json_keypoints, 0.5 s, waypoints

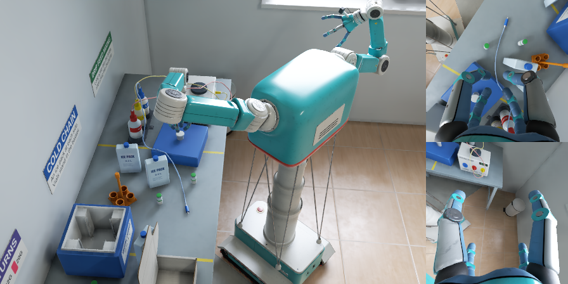R 179 -437 411, 67 34 -67, 18 -94 -29, 126, tips 0 -73 123, 72 0 123, 0 72 123, -72 0 123. L 322 378 263, -20 22 -95, -51 81 29, 33, tips 0 23 123, 23 0 123, 0 -23 123, -23 0 123. Base. Camera -698 1227 1485, 50 -51 -70, -71 -70 0
{"right": {"points": [98.9, -477.4, 491.5, 165.3, -368.5, 432.6, 192.1, -505.8, 390.3], "thumb": [0.0, -72.6, 123.2], "index": [72.4, 0.0, 123.3], "middle": [0.0, 72.4, 123.3], "ring": [-72.4, 0.0, 123.3]}, "left": {"points": [345.7, 352.0, 377.3, 308.1, 399.8, 270.5, 335.0, 356.6, 255.0], "thumb": [0.0, 23.4, 123.0], "index": [22.7, 0.0, 122.9], "middle": [0.0, -23.2, 123.3], "ring": [-23.2, 0.0, 123.3]}, "base": [0.0, 0.0, 0.000]}

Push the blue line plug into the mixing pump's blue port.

{"right": {"points": [98.8, -477.3, 491.4, 165.4, -368.5, 432.6, 192.2, -505.8, 390.3], "ring": [-72.3, 0.0, 123.3]}, "left": {"points": [244.4, 432.9, 241.8, 192.8, 496.3, 149.9, 201.7, 448.8, 127.6], "thumb": [0.0, 22.6, 122.7], "index": [22.4, 0.0, 122.6], "middle": [0.0, -23.4, 123.2], "ring": [-23.3, 0.0, 123.7]}}
